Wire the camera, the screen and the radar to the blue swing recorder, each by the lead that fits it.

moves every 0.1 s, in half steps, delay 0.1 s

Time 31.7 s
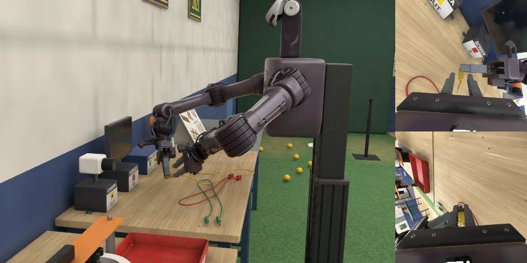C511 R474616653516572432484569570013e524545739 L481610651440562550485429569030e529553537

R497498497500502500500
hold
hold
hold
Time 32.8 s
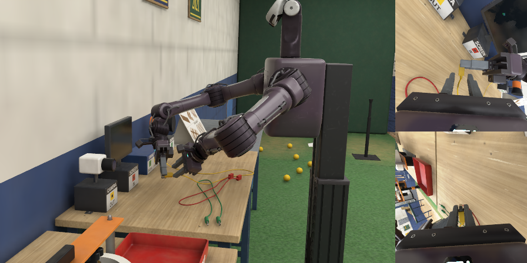C511 R472616652515571431485570569013e524546738 L481611651440562550485429569030e529553537

L477524523
L485516516500500500470
L494508508
hold
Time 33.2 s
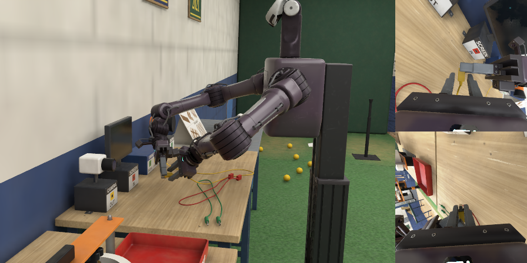C511 R472616652515571431485571569013e524546738 L476616655440562550485429569030e526556542

hold
hold
hold
hold
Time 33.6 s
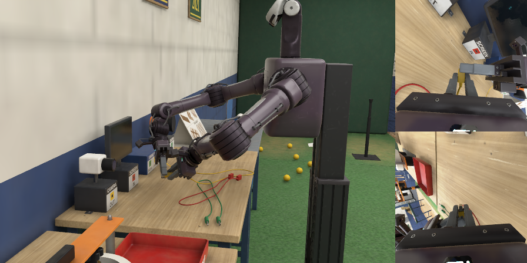C511 R472616652515571431485571569013e524546738 L476616655440562550485429569015e526557542

hold
R503498500500500500517
hold
hold
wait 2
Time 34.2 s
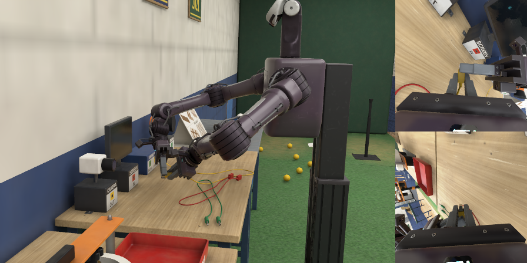C511 R472616652515571431485571569021e524546738 L476616655440562550485429569015e526557542

hold
R503496503e496492498
R499484514e498484504
R501470528501498502500
